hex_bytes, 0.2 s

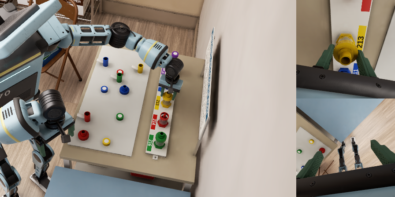R -189 1108 710, 0 100 0, -68 0 -73, 110. L 266 1452 1256, 0 100 0, -94 0 33, 51. Base. Camera 1534, 9 76 64, 99 -11 0

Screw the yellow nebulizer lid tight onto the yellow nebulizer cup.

800800800800800800000801801805800801D24977800800800
